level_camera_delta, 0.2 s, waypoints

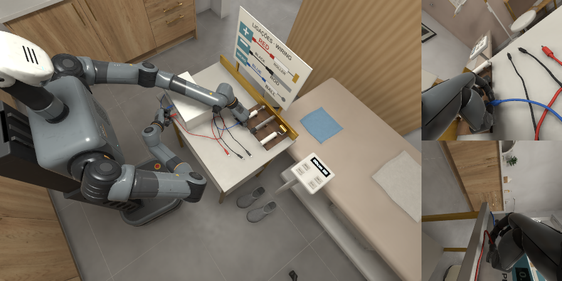R -216 993 574, 58 69 43, -42 -20 88, 0, tips 17 38 107, 24 49 107, 6 45 63, -14 43 56. L 160 995 540, 11 99 9, -82 4 57, 0, tips 14 -36 107, 25 -54 110, 6 -45 63, -14 -43 56. Base. Camera 1827, 0 92 40, 100 0 0

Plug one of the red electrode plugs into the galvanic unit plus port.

R508500503500501499500t501508497i499494498m500500500r500500500 L502501501500500500500t505481490i498518487m500500500r500500500 B500500500
